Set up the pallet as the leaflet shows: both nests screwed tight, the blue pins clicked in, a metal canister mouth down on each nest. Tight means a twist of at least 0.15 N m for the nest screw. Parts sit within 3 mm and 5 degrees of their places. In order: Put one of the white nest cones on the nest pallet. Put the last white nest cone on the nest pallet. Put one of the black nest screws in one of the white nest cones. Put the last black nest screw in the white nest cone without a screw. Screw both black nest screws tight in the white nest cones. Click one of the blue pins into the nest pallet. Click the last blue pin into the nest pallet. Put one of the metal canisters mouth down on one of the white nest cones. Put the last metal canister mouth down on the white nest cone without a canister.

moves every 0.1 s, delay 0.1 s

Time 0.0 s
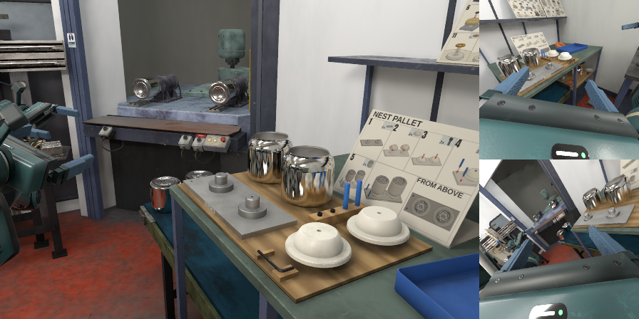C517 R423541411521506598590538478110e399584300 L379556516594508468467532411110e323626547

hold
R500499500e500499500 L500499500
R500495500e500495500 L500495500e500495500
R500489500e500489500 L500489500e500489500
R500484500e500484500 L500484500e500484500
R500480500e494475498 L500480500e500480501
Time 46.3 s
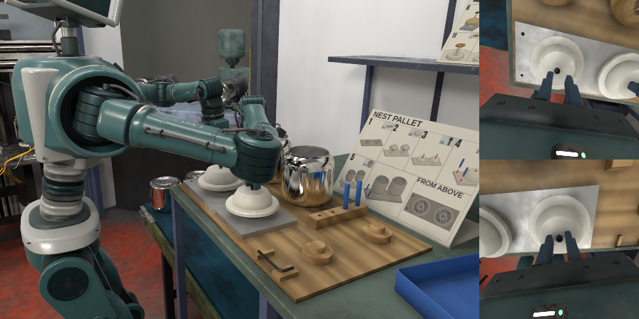C517 R510595497503600502559499419023e507550422 L486589540512599507546500411024e434547594

R500499500499482501500 L500501500498491501500
R500499500499466501500 L500501501497482502500
R499498500499457501500 L500502501497473503500e502496499
R499498499499451502500 L500503501496467504500e502492500
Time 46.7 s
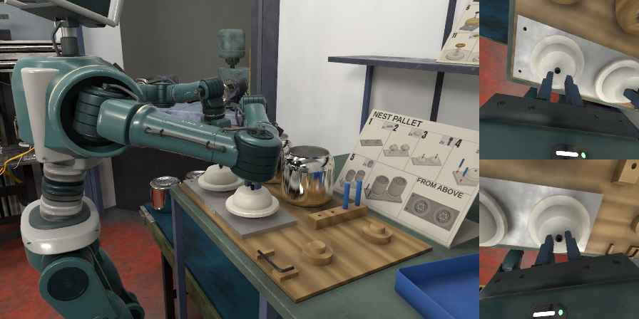C517 R510595497502600501579499438023e507549422 L486589541510599506558499419024e434548594

R500499499499448502500 L500503501495465504500
R500499500499447501500 L500503501495465504500
R500499501500448500500 L500503501497465502500
R500500500500448501500 L501503501499464501500
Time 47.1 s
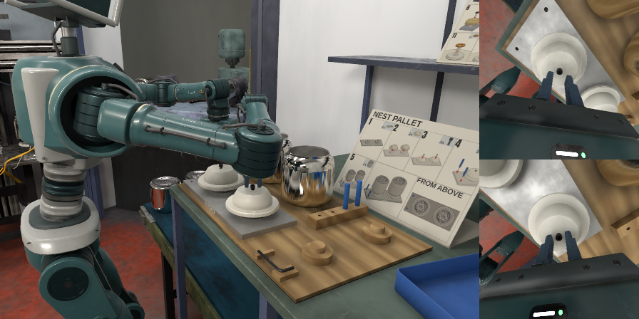C517 R510594497500600500599500511023e507548422 L486590541501600501591499459024e435548594

R500500499500447501500 L501504501499464501500
R500500500501447500500 L501503502500465500500
R500500500501447500500 L501503502501468500500
R500500500500446501500 L501504501500473500500
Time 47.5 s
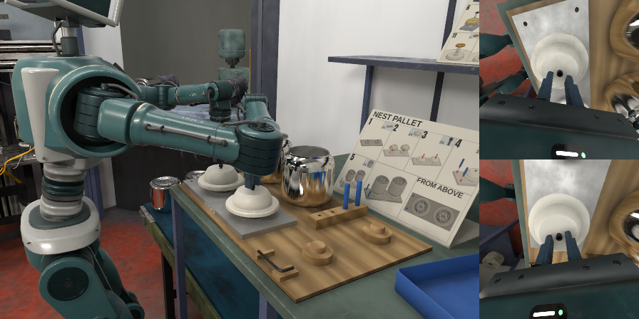C517 R510594497500600500560500580023e508546422 L486592542500600500599500513024e434550593

R500501500500447501500e501494500 L501506501500483500500
R500501500500449500500 L500507501500493500500
R500500500501453500500 L500506500
R500500500500461501476 L500504500500500500476
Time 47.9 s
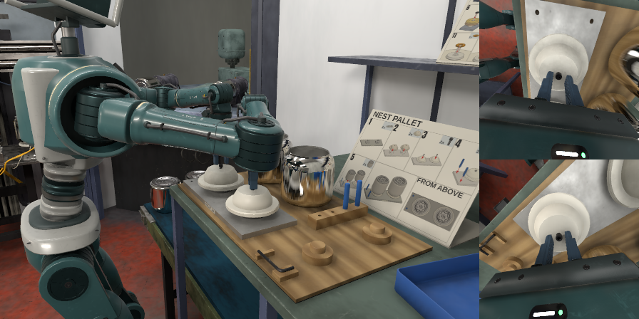C517 R510595497500600500484500599023e508544422 L487594542500600500592500540024e434552593

R500500500500477500500
R500500500500492500500 L500501500
hold
R500500500500504500500 L501500500500505500500
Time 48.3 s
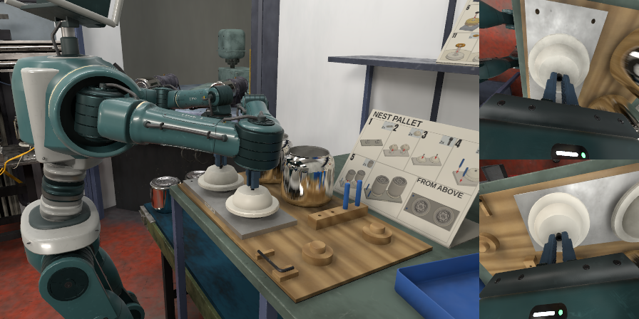C517 R510595497500600500448500585011e508544422 L487595542500600500592500540011e434553593

R500500500500525500500 L501500500500525500500
R500500500500547500500 L501501500500546499500
R500500500499556500500 L501501500499556499500
R500500500499558500500 L501501500499559500500
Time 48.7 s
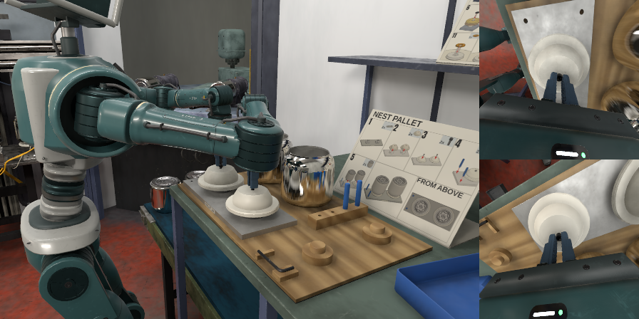C517 R510595497500600500483500598010e508545422 L487595542500600500600500504011e434551593

R500500500500558499500 L501501500500558500500
R500500500500558499500 L501501500500558500500
R500500500499557500500 L501501500500558500500
R500500500499557500500e500501501 L501501500499558499500
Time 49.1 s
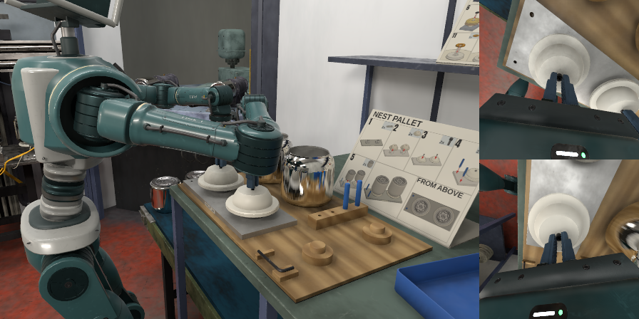C517 R510595497500600500566499575010e507547422 L487595542500600500566500425011e434549594

R500500500500558499500 L501501500499558499500
R500500500500558499500 L501501500500559500500
R500500500499557500500 L501501500500559500500
R500500500499558500500 L501501500499559500500
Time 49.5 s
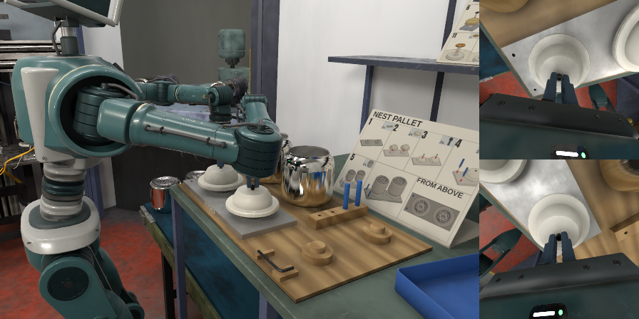C517 R510595497501600500600499497010e507548422 L487595542500600500483500401011e434546594

R500500500500558500500 L500501500499558500500
R500500500500558499500 L500501500499558500500
R500500500499558499500e500501501 L500501500499558500500
R500500500499558500500 L500501500499558500500
